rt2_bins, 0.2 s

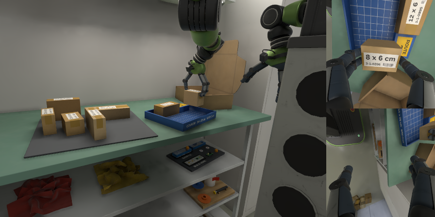R 174 -225 179, 34 0 -94, 94 0 34, 126, tips 0 -75 146, 12 74 147, -12 74 147. L 467 -162 118, 0 0 -100, 96 27 0, 75, tips 0 46 145, 12 -46 146, -12 -46 146. Base. Camera -221 439 277, 82 -51 -27, -52 -85 4

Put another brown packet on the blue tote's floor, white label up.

0 128 128 128 128 128 128 0 128 128 128 128 128 128 128 128 128 128 129 120 128 129 127 133 128 128 128 128 128 128 128 128 128 128 128 128
